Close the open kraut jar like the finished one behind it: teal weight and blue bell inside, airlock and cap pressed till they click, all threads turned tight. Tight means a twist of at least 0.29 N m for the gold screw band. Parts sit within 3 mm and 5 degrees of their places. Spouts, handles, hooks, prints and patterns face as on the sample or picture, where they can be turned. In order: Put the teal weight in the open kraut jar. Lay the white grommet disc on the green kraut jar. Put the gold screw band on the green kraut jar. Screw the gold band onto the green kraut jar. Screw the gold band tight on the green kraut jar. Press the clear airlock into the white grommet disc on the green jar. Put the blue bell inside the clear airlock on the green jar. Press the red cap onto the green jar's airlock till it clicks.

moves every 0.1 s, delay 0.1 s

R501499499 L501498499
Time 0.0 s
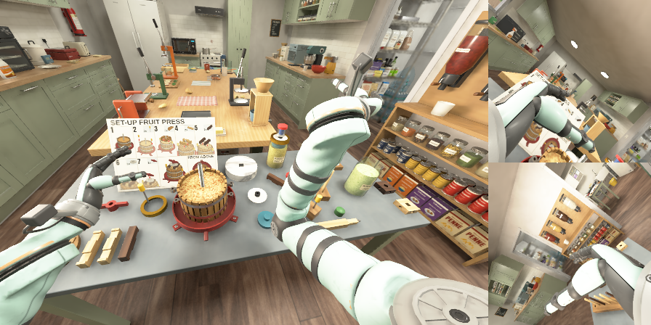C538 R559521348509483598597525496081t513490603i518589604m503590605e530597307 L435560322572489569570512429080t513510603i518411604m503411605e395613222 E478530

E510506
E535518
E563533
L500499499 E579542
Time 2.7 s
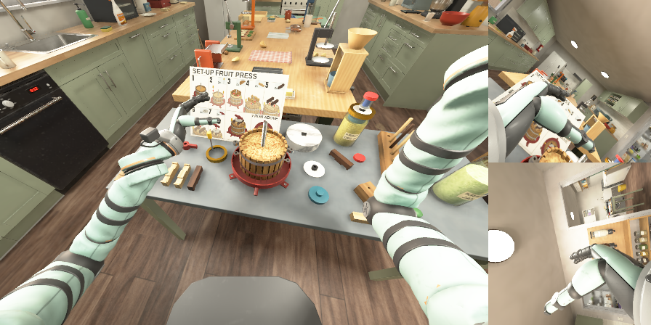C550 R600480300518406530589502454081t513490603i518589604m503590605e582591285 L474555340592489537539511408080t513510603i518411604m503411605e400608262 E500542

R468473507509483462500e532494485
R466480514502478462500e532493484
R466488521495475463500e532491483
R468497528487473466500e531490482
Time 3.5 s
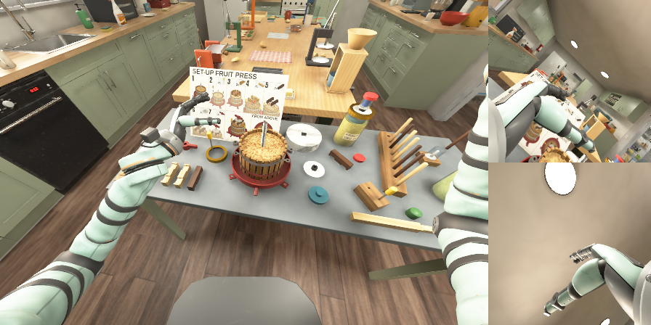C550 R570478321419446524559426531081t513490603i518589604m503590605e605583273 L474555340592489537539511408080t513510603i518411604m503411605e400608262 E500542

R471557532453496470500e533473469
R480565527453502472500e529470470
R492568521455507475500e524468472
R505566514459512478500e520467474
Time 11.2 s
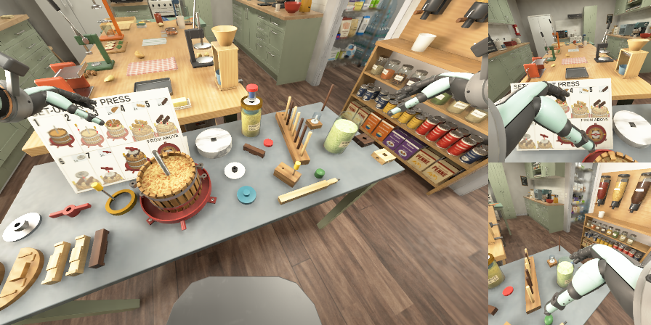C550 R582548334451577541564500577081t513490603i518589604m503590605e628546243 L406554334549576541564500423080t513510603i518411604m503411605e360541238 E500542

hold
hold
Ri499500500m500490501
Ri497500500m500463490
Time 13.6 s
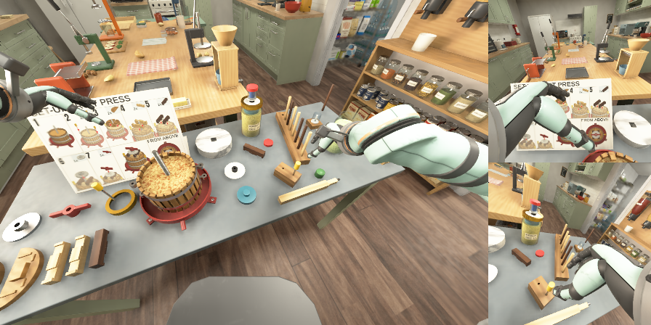C550 R537581327470594517535494594027t513512605i512567606m505537562e612560277 L406554334549577541564500423080t513510603i518411604m503411605e360541237 E500542

R458529493496490490500e462521533
R458529493496490490500
R459528493496490491500
R458528492496490491500
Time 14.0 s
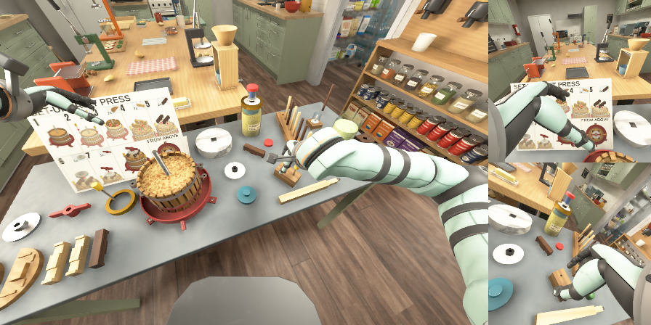C550 R521593325482598509521495598027t513512605i513567606m505537562e599566288 L406554334549577541564500423080t513510603i518411604m503411605e360541237 E500542

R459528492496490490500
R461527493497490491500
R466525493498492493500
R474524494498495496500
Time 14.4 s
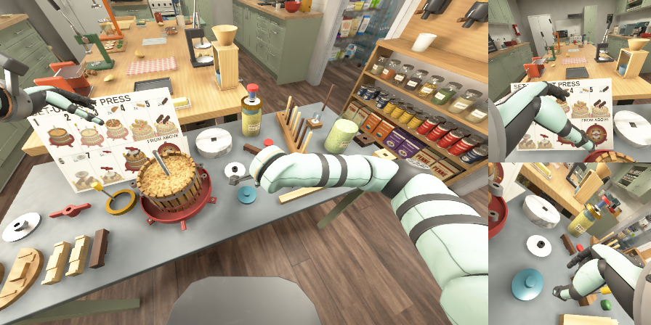C550 R503606322496600502506498600027t513512605i513567606m505537562e580572297 L406554334549577541564500423080t513510603i518411604m503411605e361541237 E500542

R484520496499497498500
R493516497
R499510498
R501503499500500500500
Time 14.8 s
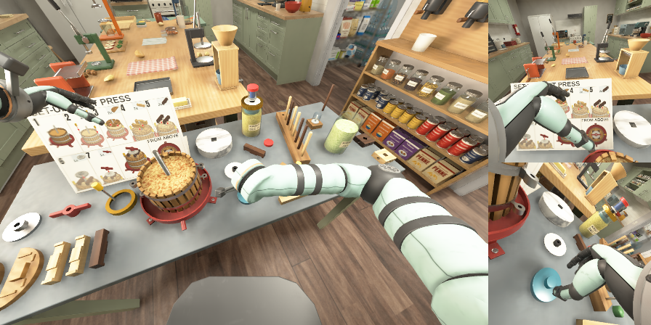C550 R497615320500600500502500600027t513512605i513567606m505537562e572578297 L407554334549577541564500423080t513510603i518411604m503411605e361541237 E500542

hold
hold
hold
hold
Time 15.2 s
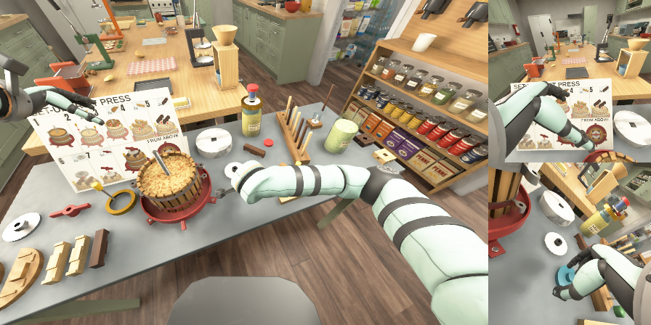C550 R497616320500600500502500600027t513512605i513567606m505537562e571578297 L407554334550576541564500423080t513510603i518411604m503411605e361541237 E500542

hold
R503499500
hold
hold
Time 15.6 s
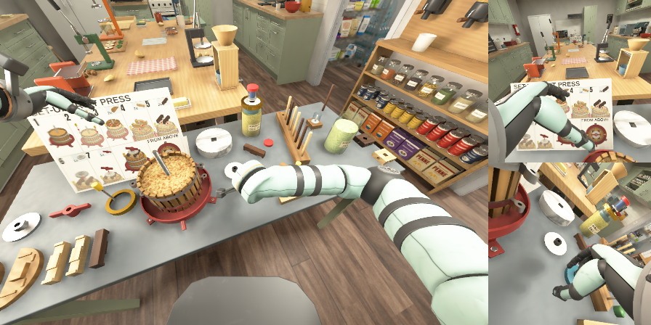C550 R498616321500600500502500600027t513512605i513567606m505537562e572578297 L407554334550576541564500423080t513510603i518411604m503411605e361541237 E500542

hold
R505498504
R511498510
R517498517
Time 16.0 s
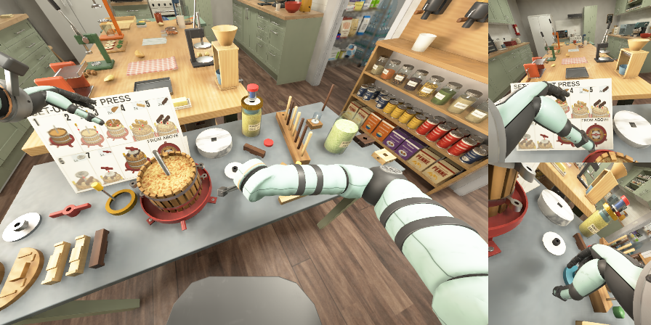C550 R499616322500600500502500600027t513512605i513567606m505537562e573578297 L407554334550576541564500423080t513510603i518411604m503411605e361541237 E500542

R522498523
R524498526
R524498525
R518498519500500501500
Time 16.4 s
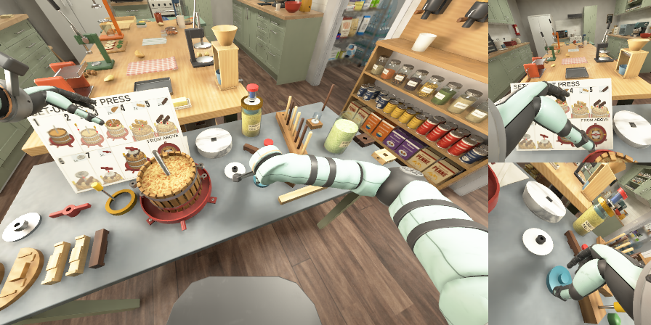C550 R509615334500600500502500600027t513512605i513567606m505537562e582576294 L406554334550576541564500423080t513510603i518411604m503411605e361541237 E500542

R512498512
R506499505
R502499501
hold
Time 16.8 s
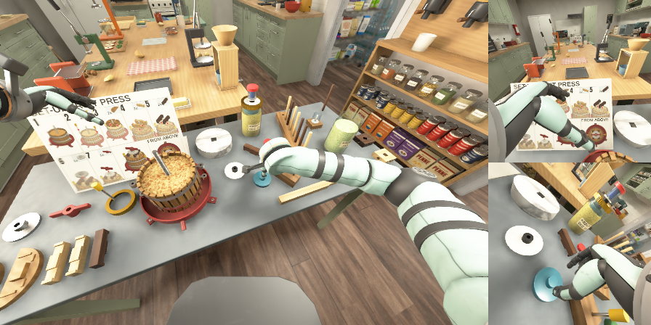C550 R512616338499600500502500600027t513512605i513567606m505537562e584575293 L406554334550576541564500423080t513510603i518411604m503411605e361541237 E500542

R501498499
R501499498t500502500i500497500
R502505499t501509499i501491499m500500499
R502512500t500502500i500498500m499500500
R501518500500500499500m500500501
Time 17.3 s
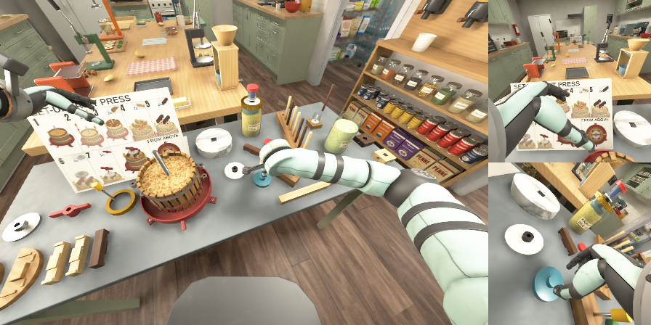C550 R513618338500600500502500600019t513517604i513561605m505537562e584577293 L406554334550576541564500423080t513510603i518411604m503411605e361541237 E500542

R501521499m500500501
R501518498501500500500
R501512499
R501505499
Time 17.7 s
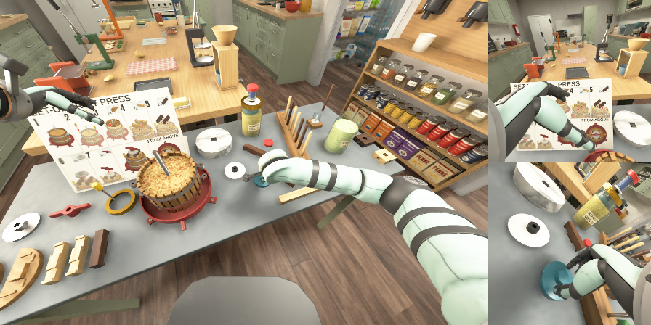C550 R513627338500600500502500600023t513514605i513564606m505537563e584581291 L406554334550576541564500423080t513510603i518411604m503411605e361541237 E500542

R501500499
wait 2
Rt500506500i500494500
hold
Rt500506500i500494500
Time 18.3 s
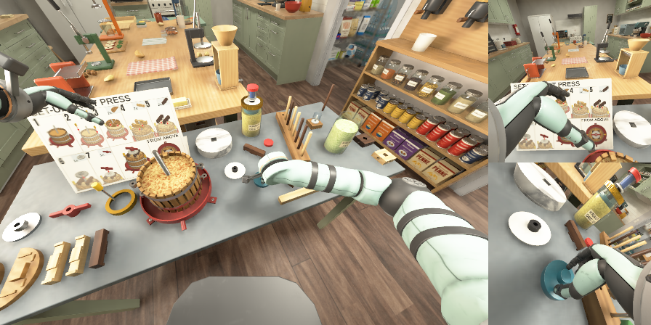C550 R513627338500600500502500600020t513517605i513562606m505537563e584581291 L406554334550576541564500423080t513510603i518411604m503411605e361541237 E500542

Rt500505500i500494500
Rt500505500i500494500
Rt500505500i500494500
Rt500501499i500497499
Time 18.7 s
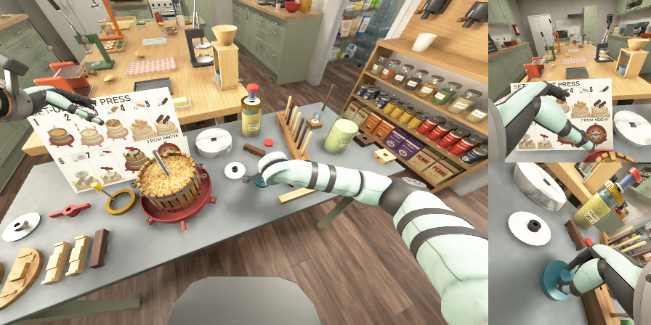C550 R513627338500600500502500600012t513522605i513556606m505537563e584581291 L406554334550576541564500423080t513510603i518411604m503411605e361541237 E500542

Rt500507498i501492498m500500499
Rt501513496i502487495m500500497
Rt501517495i502483494
Rm500500497
Rm500500497
Rt502517495i503485495
Rm500500497
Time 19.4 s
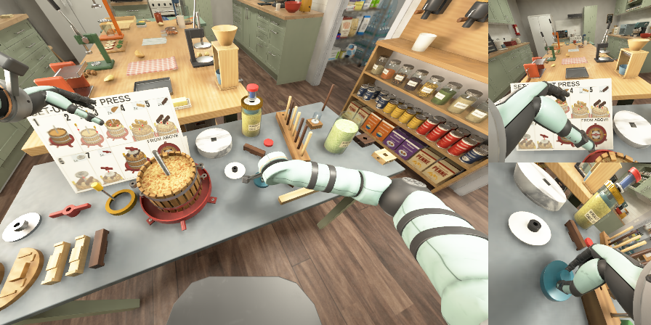C550 R513627338500600500502500600010t513523604i513554605m505537558e584581291 L406554334550576541564500423080t513510603i518411604m503411605e361541237 E500542

hold
R501495499
R501489499m500500498
R501481499
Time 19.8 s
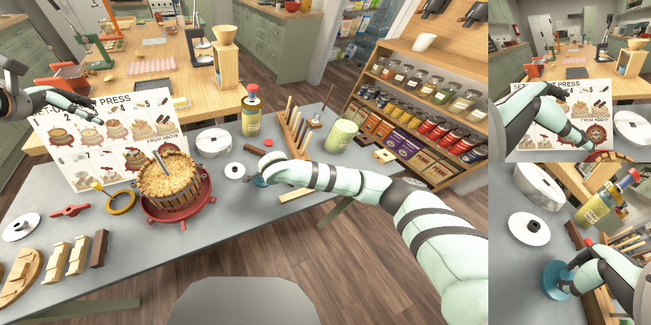C550 R513625338500600500502500600010t513523604i514554605m505537556e584581291 L406554334550576541564500423080t513510603i518411604m503411605e361541237 E500542

R501472499
R503464500m500500498
R505456502500501500500
R510452504500502500500
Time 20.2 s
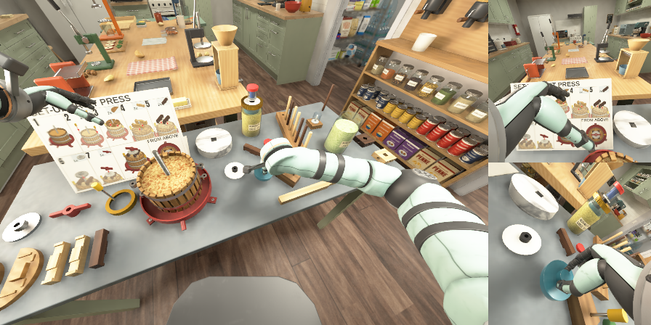C550 R514611338500600501503499600010t513523604i514554605m505537554e585573294 L406554334550576541564500423080t513510603i518411604m503411605e361541237 E500542

R515451506500502500500
R521453509499502500500
R526457512499502500500
R532462516500502500500
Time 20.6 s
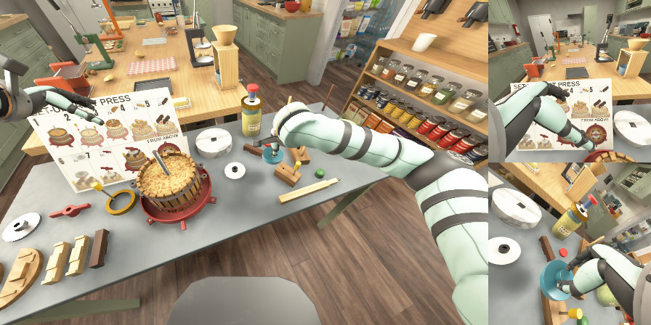C550 R522591343500600500506500600010t513523604i514554605m505537553e591561295 L406554334550576541564500423080t513510603i518411604m503411605e361541237 E500542

R537469518500502500500
R542475520500502500500
R544481521501502500500
R545486522501502499500
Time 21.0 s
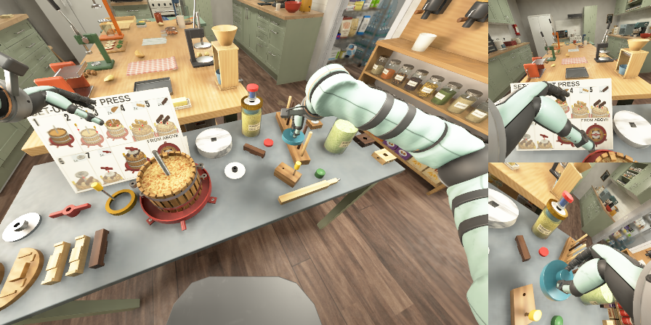C550 R537581350500600500508500600010t513523604i514554605m505537553e597555291 L406554334550576541564500423080t513510603i518411604m503411605e360541237 E500542

R546490522500502499500
R546493522500502500500
R545494522501502500500
R545494522501502500500
